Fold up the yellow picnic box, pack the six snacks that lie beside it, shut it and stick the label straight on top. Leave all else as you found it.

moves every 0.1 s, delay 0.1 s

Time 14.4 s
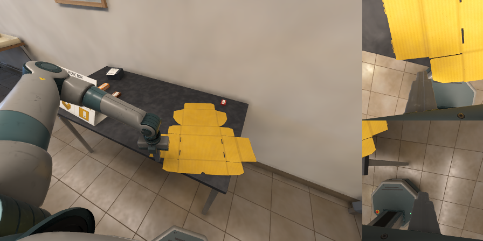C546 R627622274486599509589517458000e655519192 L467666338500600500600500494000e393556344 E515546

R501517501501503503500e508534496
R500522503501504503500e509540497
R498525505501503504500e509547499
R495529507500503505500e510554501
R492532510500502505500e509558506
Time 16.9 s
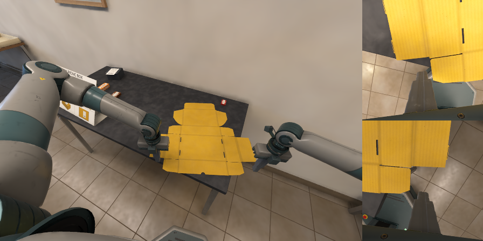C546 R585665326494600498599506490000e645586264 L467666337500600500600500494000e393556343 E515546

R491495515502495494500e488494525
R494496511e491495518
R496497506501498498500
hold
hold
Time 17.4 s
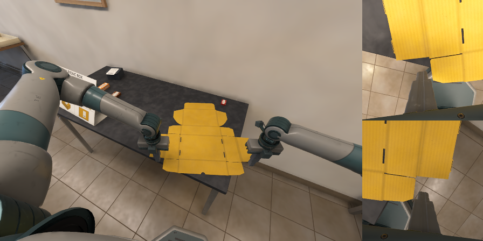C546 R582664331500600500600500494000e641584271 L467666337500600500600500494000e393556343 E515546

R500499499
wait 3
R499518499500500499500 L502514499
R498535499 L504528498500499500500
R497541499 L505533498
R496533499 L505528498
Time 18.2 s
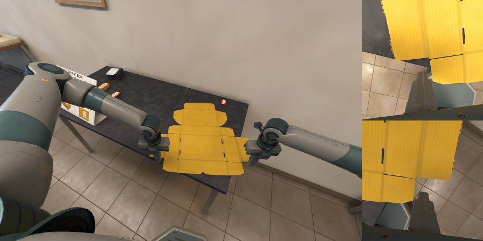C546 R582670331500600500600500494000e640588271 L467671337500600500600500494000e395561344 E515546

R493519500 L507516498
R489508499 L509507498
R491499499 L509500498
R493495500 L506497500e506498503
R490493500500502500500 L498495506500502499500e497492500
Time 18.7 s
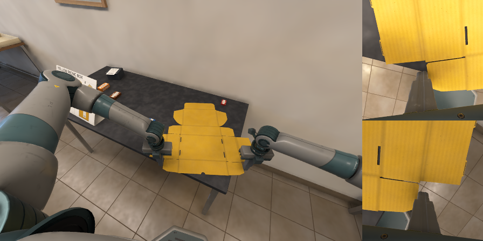C546 R579676331501600500600499494000e638591272 L470676337499600500600501495000e399564345 E515546

R482492499500504501500 L489493512500504499500e490488497
R474493498500505501500 L482493517500506499500e484488494
R471495497500506501500 L479495520500506499500e477496490
R470497497500506501500 L478497521500506499500e475501488
R471496498500506501500 L480496520500506499500e476502488
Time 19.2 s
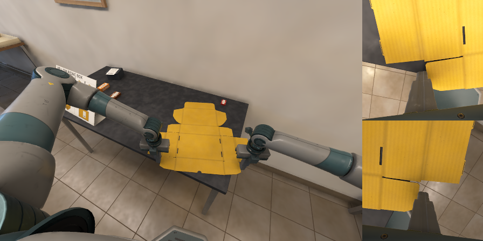C546 R573674330501600500599499489000e634592276 L464674342499600500599501489000e392561343 E515546

R474485499 L489485514e483494492
R478473500 L500472507e492486497
R475463502501501503500 L515462500500501497500e499481501
R469461503501500505500 L529459495500501495500
R457467505501500507500 L542466493499501493500
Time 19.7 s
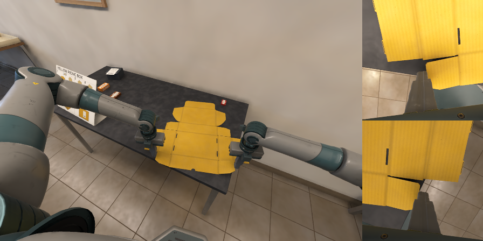C546 R565667330501600500599499484000e631590281 L462667347500600500599500485000e388557341 E515546

R447477507501500508500 L552476491499501492500
R440493508502500509500e473509523 L559492490499500491500
R442505509502500509500 L559505491499500491500
R446518508502500510500 L555517491499500490500e533522512
R452529506502500510500 L549528491499500490500e529528509
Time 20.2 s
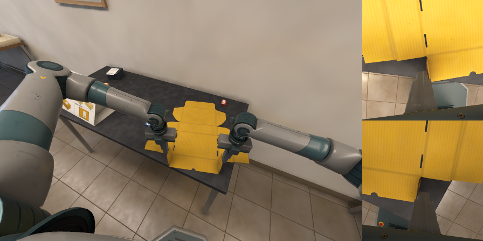C547 R544661333491600501598509484000e622593288 L482661344510600498598490485000e400559346 E515546

R464534504 L536534492e524529506
R476532502 L524532494e519525504
R487522501 L513522496
R496509499 L504508498
R507484498500500499500 L493484500500500501500
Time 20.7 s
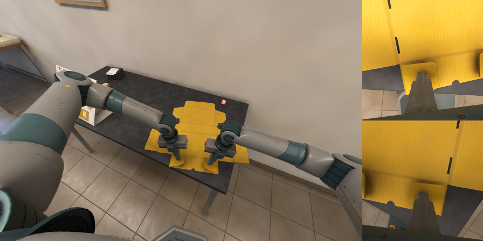C547 R532673335484599502597516484000e616601289 L494672341517599497597483485000e407567347 E515546

R520463496500500497500 L480463503501500503500
R540459498499500494500 L461459511501500506500
R557467503499500492500 L447468520501500508500e465470489
R563482517498500492500 L446483535501500508500e470477489
R560493534498500493500 L454494550501500507500e482484493
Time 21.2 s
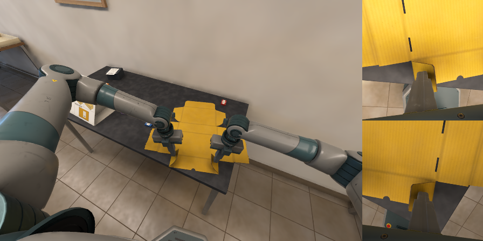C546 R545662336490599502598510484000e624592287 L482661346511599499598489485000e396557345 E515546

R551501550499500495500e500483509 L467501563501500506500e496491499
R544506560499500496500e489488517 L478506571e508498504
R539507566500500497500e481489522 L484507574501500503500
R536508567500500497500 L487508575501500503500
R535508568501500497500 L488508575501500503500
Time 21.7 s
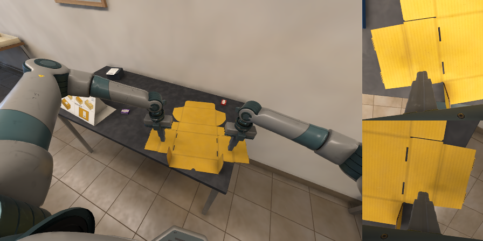C547 R564663356496600499599504484000e621586293 L470663371505600499599495484000e397555345 E515546

R535508567501500497500 L488508575501500503500
R534508565501500497500 L489508572501500503500
R532507562501500497500 L489507568e539518512
R524505547501500497500 L491505552502500502500
R515502528 L495502531
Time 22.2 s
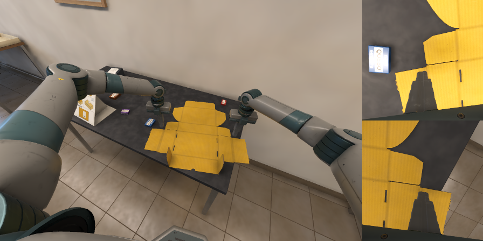C547 R577666382498600498599501484000e605584304 L465666400501600498599499484000e409561349 E515546

hold
hold
hold
hold
hold
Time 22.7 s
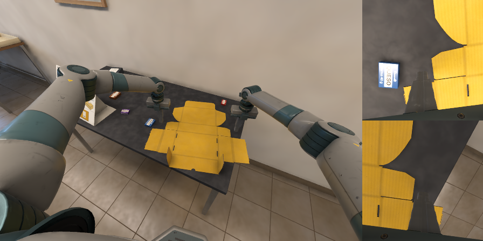C547 R580667387500600499599500484000e602584306 L465667405500600500599500484000e411562349 E515546

R499500499
R499503499 L501503499
R497515500501500500500 L505515499
R496525501 L508525499
R496528501 L508529499
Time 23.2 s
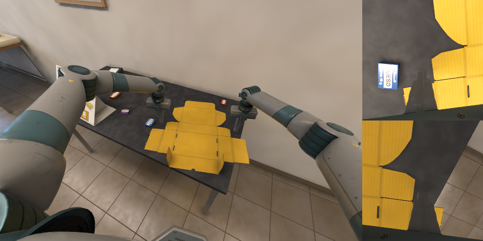C547 R580669388500600500599500484000e600586306 L465669406500600500599500484000e413564349 E515546

R496523501 L507523499
R492513500 L509514498
R491505500 L510504497
R491498499 L509498497
R493492499 L507492497
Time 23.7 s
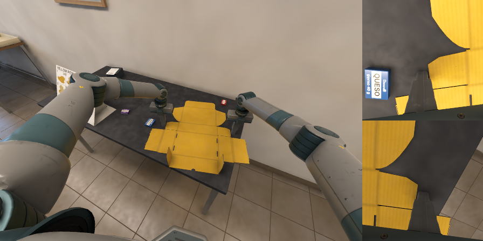C547 R577676388501600500599499484000e596589307 L469676406500600500599500484000e417569350 E515546

R492478500e501488504 L507478498e504487503
R487464501e503482505 L513464497
R477456502501500504500e502479507 L523456495500500497500
R466458503501500506500 L534457492499500495500
R454467505501499508500 L546467491499500493500
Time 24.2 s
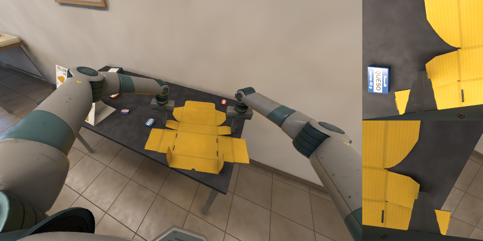C547 R574666389501600500599499484000e599582308 L471666405500600500599500485000e417561351 E515546

R444481507501499508500 L555480490498500492500
R438497508501499509500 L561497489498500491500
R442508509501500509500 L559507491498500491500
R447519507502500510500 L554520490499500490500e530523502
R454530504502500509500 L546529490499500491500
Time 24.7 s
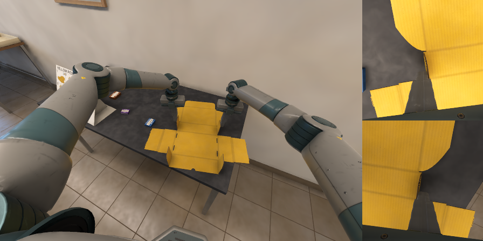C547 R553661392490599501598510484000e589583312 L492661402510599498598490485000e426563352 E515546

R467534502 L533534492
R479530502 L521530495500500496500
R489520500 L511520497
R498503499 L503503499501500500500
R509479496500500498500e509487502 L491478500501500502500
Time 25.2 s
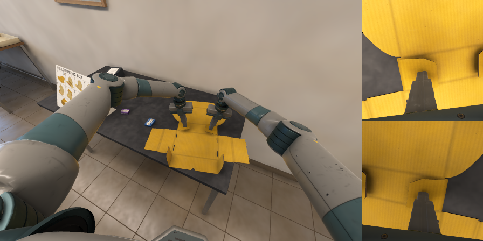C547 R542673394484599502597516485000e580589312 L503673400517598497597483485000e432571351 E515546

R523461493500500496500 L477460501501500504500
R544459487499500494500 L455459502501500507500e472469501
R560470479499500492500 L438471498501500508500e461472497
R567485468498500493500 L428485490501500508500
R567495459499500494500 L425496481501500507500
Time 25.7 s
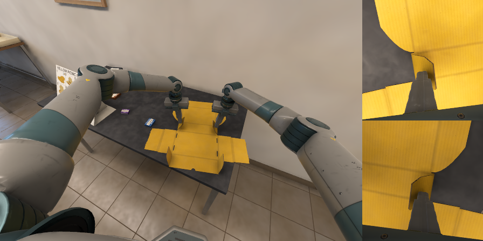C547 R555661390490600502598510485000e597583309 L489661401510599499598490485000e419560351 E515546

R563503451499500495500 L426503472500500505500
R559507446499500496500 L428507467500500504500
R557509444499500496500e557504458 L429509464500500504500e443495479
R556510443498500497500e554502456 L430510463500500504500e447495476
R556511442498500497500 L430510462500500504500e447497474
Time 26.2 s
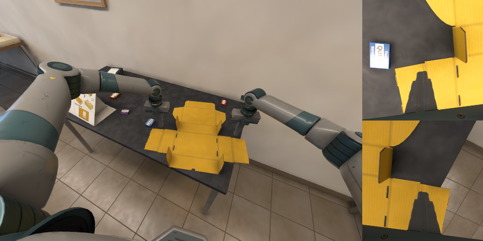C547 R580663371497600502599503485000e622584292 L461663390504600500599496485000e394557343 E515546

R551510447 L437510465e452497474
R536506463499500498500 L456506475e470500483
Le485500491
hold
R502501498
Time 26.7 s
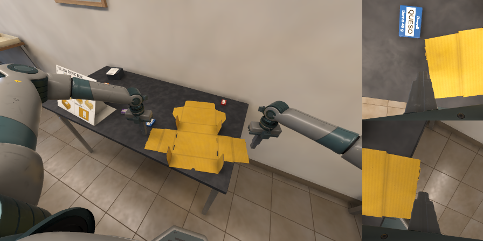C546 R595666356500600501599500484000e634584281 L442666380501600501599499485000e381555337 E515546

L499500499500500501500
hold
hold
hold
hold
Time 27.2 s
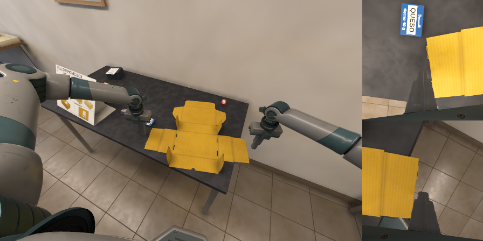C547 R595666356500600500599500484000e634584281 L441666380500600500599500485000e381555336 E515546

hold
R501499499
R501499499
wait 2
R499513500 L501512499
R498525500 L501524500
R497530500 L502530499
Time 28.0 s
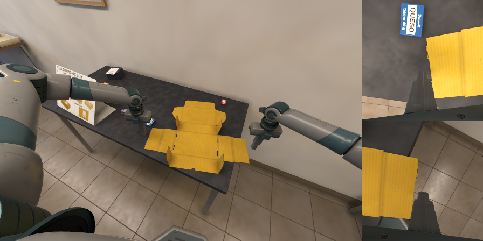C546 R595669356500600500599500484000e633585281 L441669380500600500599500485000e382557337 E515546

R496525501 L503525499
R493515500 L507515498500500500500
R490507500 L510506497
R491500500 L509500497
R494494500500500501500 L506494498
